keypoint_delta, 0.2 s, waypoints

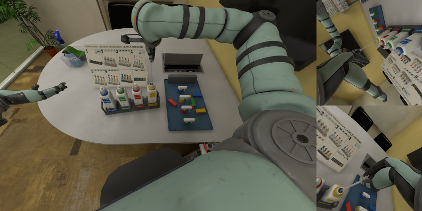R -22 285 439, 0 100 4, 11 -4 99, 4, tips 12 33 104, 20 51 105, 5 48 105. L -398 309 277, -3 34 94, -100 0 -3, 81, tips 13 10 103, 18 -89 104, 3 -90 105. Base. Head -24 53. Camera 650, 3 84 54, 100 -3 0

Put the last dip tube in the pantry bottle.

R499538503502500500501501491t500506498i499496499m500498499 L500499501501502499501502498t500500500 B500500500
